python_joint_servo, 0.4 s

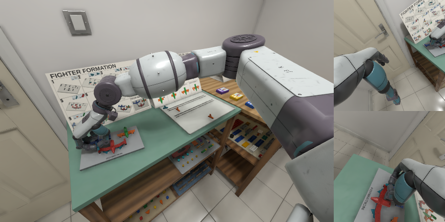R joints 137 40 -107 110 99 -45 -9, 679 1 32, -1 -7 -100, 25 97 -7, 0, tips 24 47 133, 28 70 136, 9 55 78. L joints 117 86 -52 137 82 -87 51, 541 346 244, 0 0 -100, -100 0 0, 119, tips 22 14 152, 30 -130 154, 6 -130 154. Torso joints 284. Base. Head -34 36. Camera 250 -49 450, 68 -45 -58, -55 -83 0
right.servo_j([2.383, 0.696, -1.867, 1.927, 1.721, -0.780, -0.155])
right.gripper.move(0.000)
right.move_thumb(0.024, 0.047, 0.133)
right.move_index(0.028, 0.070, 0.136)
right.move_middle(0.009, 0.055, 0.078)
left.servo_j([2.049, 1.496, -0.911, 2.400, 1.437, -1.521, 0.889])
left.gripper.move(0.119)
left.move_thumb(0.022, 0.014, 0.152)
left.move_index(0.030, -0.130, 0.154)
left.move_middle(0.006, -0.130, 0.154)
torso.move(0.284)
base.move(0.000, 0.000, 0.000)
head.move(-0.587, 0.623)

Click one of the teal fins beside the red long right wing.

right.servo_j([2.347, 0.729, -1.851, 1.937, 1.720, -0.717, -0.152])
right.move_thumb(0.025, 0.053, 0.131)
right.move_index(0.029, 0.064, 0.133)
left.servo_j([2.048, 1.499, -0.911, 2.399, 1.438, -1.517, 0.887])
head.move(-0.585, 0.624)
